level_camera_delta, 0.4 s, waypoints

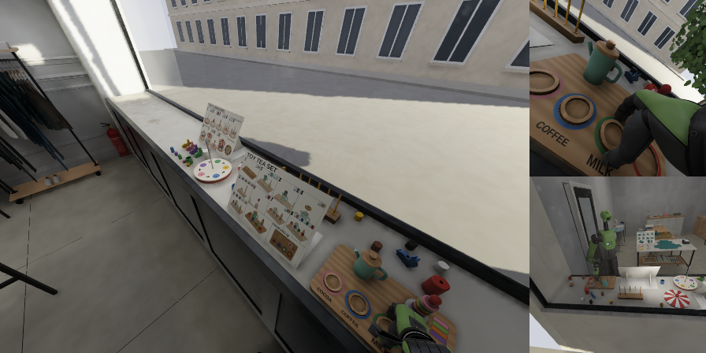R 347 636 111, 0 100 0, 68 0 73, 68, tips 15 5 124, 24 88 125, 6 88 126, -10 40 63. Base. Camera 672, 0 63 77, 100 0 0

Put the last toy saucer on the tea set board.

R501496499500502500501t500500500i500500500m500501500r500500503 B500500500
